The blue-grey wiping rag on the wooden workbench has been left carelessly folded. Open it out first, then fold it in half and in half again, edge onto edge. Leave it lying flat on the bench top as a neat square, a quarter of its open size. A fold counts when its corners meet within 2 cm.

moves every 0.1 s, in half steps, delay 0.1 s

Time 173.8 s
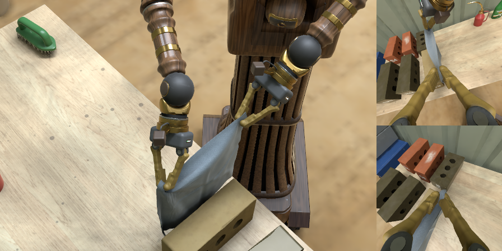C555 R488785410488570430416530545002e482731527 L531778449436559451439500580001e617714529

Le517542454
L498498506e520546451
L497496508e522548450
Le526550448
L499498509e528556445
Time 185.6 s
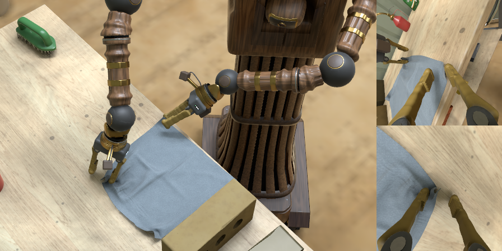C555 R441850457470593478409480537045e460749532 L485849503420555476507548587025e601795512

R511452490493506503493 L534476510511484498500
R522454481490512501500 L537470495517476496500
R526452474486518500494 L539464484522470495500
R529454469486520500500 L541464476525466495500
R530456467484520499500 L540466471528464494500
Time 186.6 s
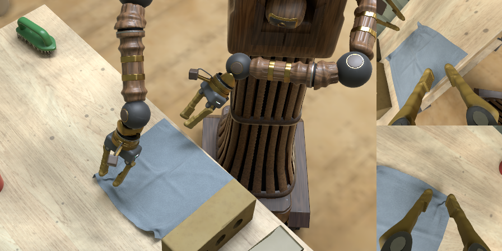C555 R450835444464588469421489560031e470741527 L500838492437569464468519593025e608789507

R526480462484520499497 L530486450526464493500
R526478462484520499500 L530486453526462493500
R527480465486518500500 L530486453526464493500e494496501
R524482470486516500500 L527488458522468495500
R521484475488514500500 L522492466519474496500
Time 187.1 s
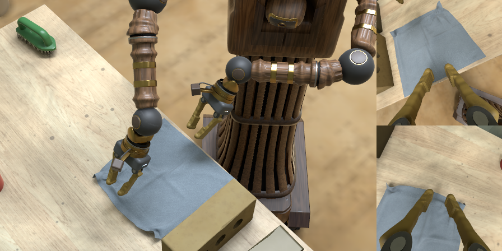C555 R456831435461585466430496571028e478742522 L506835481450578464445504584025e609785506

R513488487 L514494483
L506496494506492499500
R504496505
hold
hold
R483504523502500497493 L502498504
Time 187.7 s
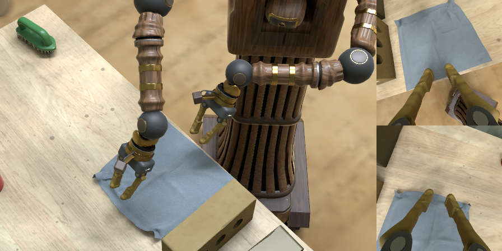C555 R457830433460584465433499574028e480742521 L507835478453581464439500580025e608785506

R464514541509500489484e461550501
R442526565516500482500e435556516
R427534581520500477493
R416538591522500474500
R416540594522500474495
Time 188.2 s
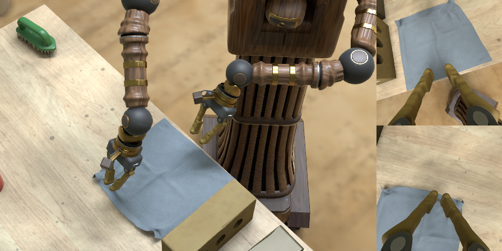C555 R448835442469591473433499574003e465746529 L508834478453581464439500580025e608785506

R423542586518500479500
R434546577514500485500
R450550560
R463550547504500498500
R481542526
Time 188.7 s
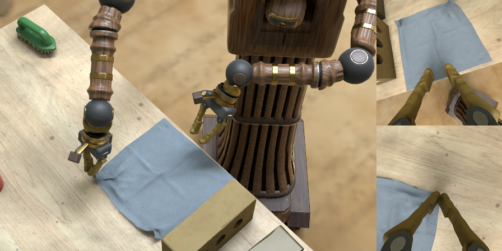C555 R433846457481597483433500574000e454754536 L508834478453581464439500580025e608785506

R499532509500500500500
R513518494
R519506489
R518500487
R514498493
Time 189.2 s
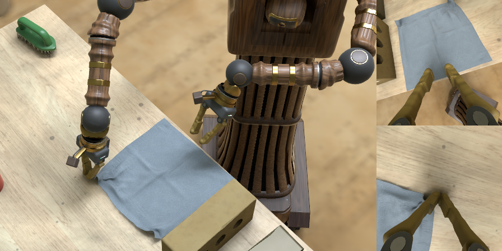C555 R433851457482597483433500574000e456757534 L508834478453581464439500580025e608785506

R511496498
hold
hold
hold
hold
hold
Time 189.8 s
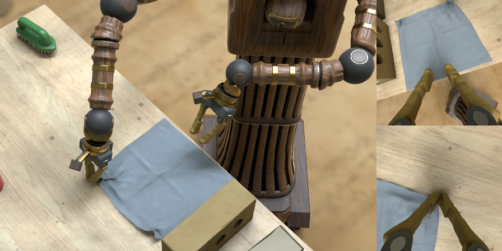C555 R435852455482597483433500574000e457757532 L508834478453581464439500580025e608785506

R500484507
R501476510
R506474506
R512482500
R516490494
R516496489
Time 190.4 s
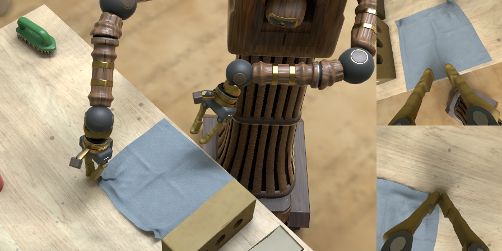C555 R436849455482597483433500574000e457756533 L508834478453581464439500580025e608785506

R515504491
R513506494
R510506499
hold
hold
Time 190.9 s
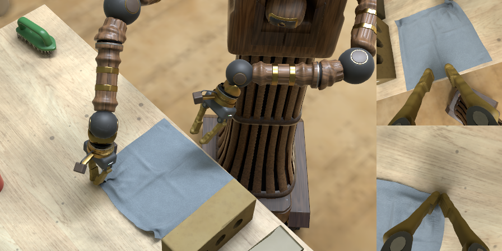C555 R438850452482597483433500574000e459757530 L508834478453581464439500580025e608785506

hold
hold
R500504507
R499512509
R499516509
R499516509
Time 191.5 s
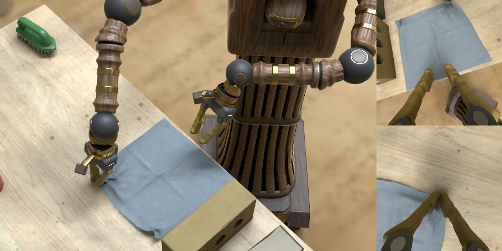C555 R438852452482597483433500574000e459758530 L508834478453581464439500580025e608785506

R499510509
R499506509
hold
R496502510
R489502514
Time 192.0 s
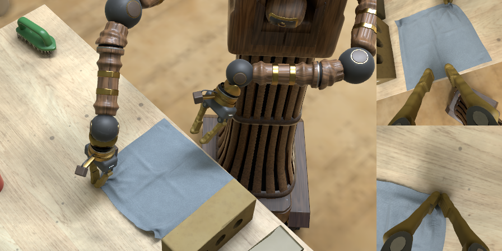C555 R438854452482597483433501574000e459759529 L508834478453581464439500580025e608785506

R478502519
R468502524
R463502528
R462502530
R466502528
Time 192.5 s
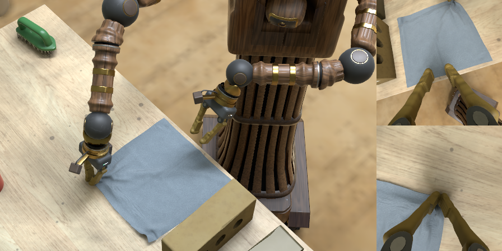C555 R433854455482597483433501574000e457760532 L508834478453581464439500580025e608785506

R473502523
R481502519
R489502514
hold
hold
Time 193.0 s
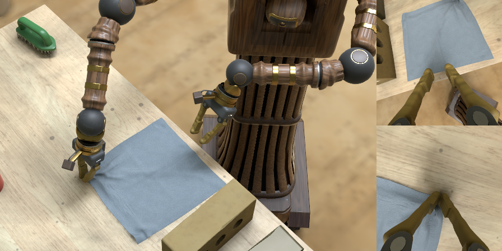C555 R430854456482597483433501574000e455760533 L508834478453581464439500580025e608785506

hold
R498494511
R501484510501500503510
R509470508501500503508e515514481
R522456507501500503511
R535448508
R540448509
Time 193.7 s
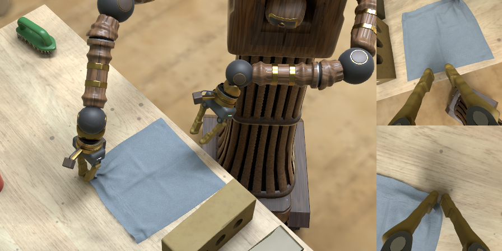C555 R432850457482597483433500574013e455756535 L508834478453581464439500580025e608785506

R531462508
hold
R505490508
R500494507500500500500
hold
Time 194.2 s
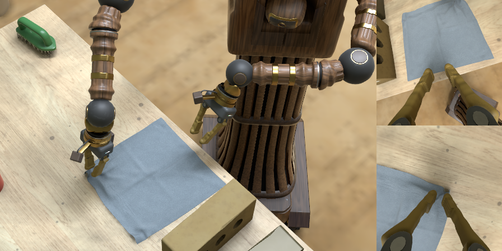C555 R436844457481597483432500574014e455752536 L508834478453581464439500580025e608785506

hold
R484500506500500500493
R468504506500500500486
R461512508
R466516509
R480518509
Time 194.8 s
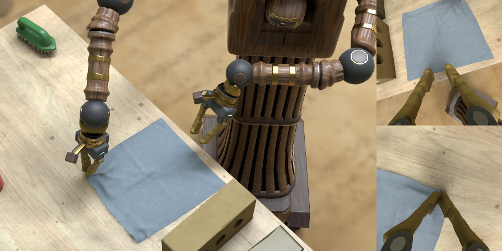C555 R431846457482597484432500574000e454756536 L508834478453581464439500580025e608785506

R491518506
R497516505
R500516504
R498514506
R498512506
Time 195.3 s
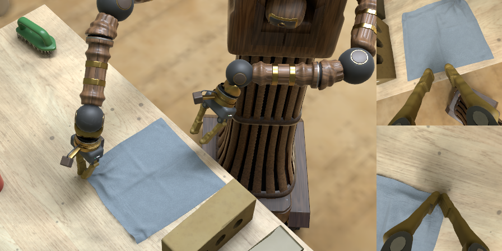C555 R429851457482597483432500574000e454759534 L508834478453581464439500580025e608785506

R500512507
R501508506
hold
R500498507
hold
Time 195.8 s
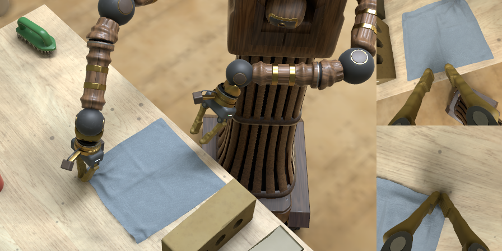C555 R429853456482597483432500574000e455761534 L508834478453581464439500580025e608785506

hold
R500496507489500491500
R503496507477500480500
R502496508468500472500
R500494507466500471513
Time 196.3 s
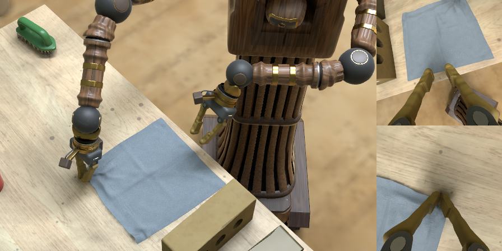C555 R429854456491596474433513573000e450762539 L508834478453581464439500580025e608785506

R503490502474500478500
R508488498484500488526
R511490498495500497500
R513494499
R513496499503500502500
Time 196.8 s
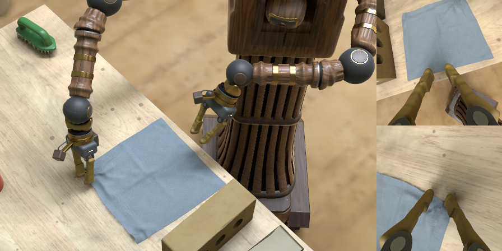C555 R430852455500593463435528571026e446763544 L508834478453581464439500580025e608785506

R509496501
hold
hold
hold
R502498508511500512500
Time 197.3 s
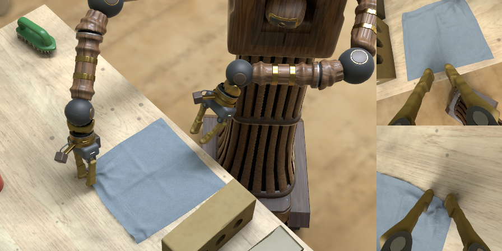C555 R431852454500593464435527571026e447763543 L508834478453581464439500580025e608785506

R502500508522502521500
R503504507529502528500
R503504507529502528500
R501502506524500525500
R502500508517500518506
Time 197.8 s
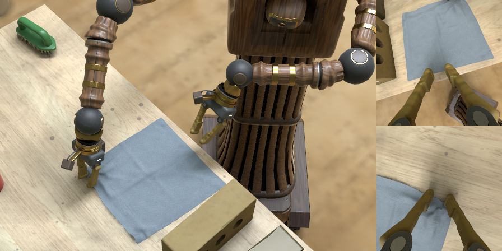C555 R431853454484597481433504574026e455761533 L508834478453581464439500580025e608785506

R498498511510500511500
R497498512504500505511
R493498515
R492500516500500500510
R491498518
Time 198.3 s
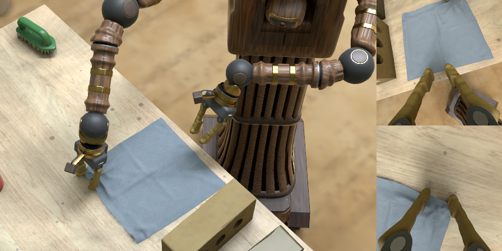C555 R431853455481597485433498574047e457761531 L508834478453581464439500580025e608785506

R491500518498500499507
R491498518
R492498516
hold
hold
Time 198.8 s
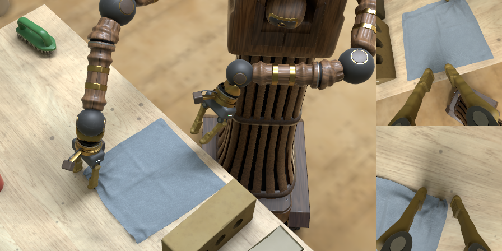C555 R429853456482597484432500574054e455760533 L508834478453581464439500580025e608785506

R498498511
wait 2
R502490508499496502492
R507482507499494502480
R510480506499494502500
R514482504
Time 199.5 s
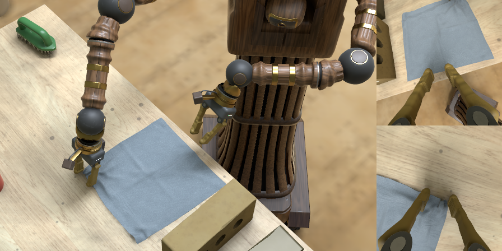C555 R430852456482597483431500572035e455759534 L508834478453581464439500580025e608785506

R510494506
R507506507
R503512507
R502512508
hold
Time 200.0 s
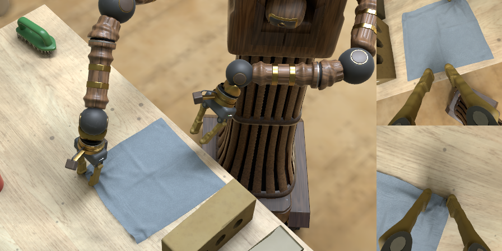C555 R431853456482597483430500572034e455759533 L508834478453581464439500580025e608785506

R502502508
R500502507500500500500
hold
hold
hold
R499502509500502500505
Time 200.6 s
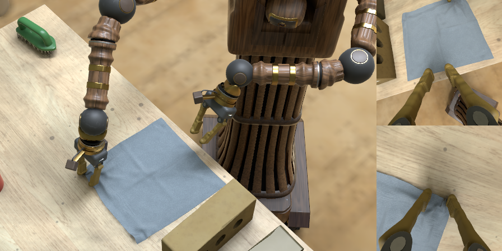C555 R431853456482597483430500572034e455759533 L508834478453581464439500580025e608785506

R498502511500502500510
R497502512
R495502516500500500505
R495502516
R495502516
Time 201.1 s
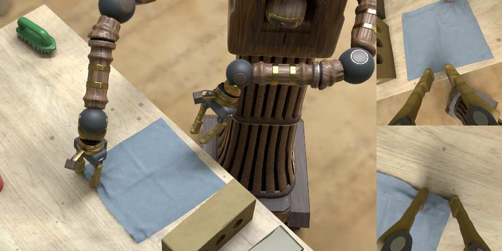C555 R431853457482597483430500572048e455759534 L508834478453581464439500580025e608785506

hold
hold
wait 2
R498494511
R499486509
R500474507499500502500
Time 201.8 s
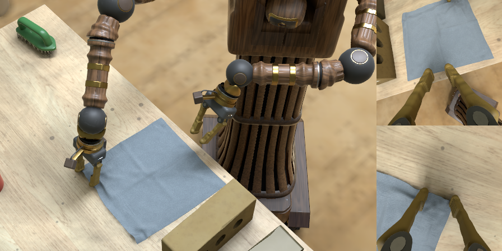C555 R430853458483597483430500572048e454759535 L508834478453581464439500580025e608785506

R506462502498500503493
R522446483494502510500e526498474
R542436465488504516492e544482461
R558426447482506521500
R565424439479506525493
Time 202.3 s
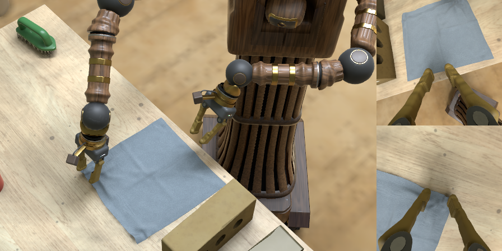C555 R434845454477595479431500573036e458751534 L507834478453581464439500580025e608785506

R569424437478506524500
R569426437478506524496
R561434446480506520500
R550444456484504518500
R532464476
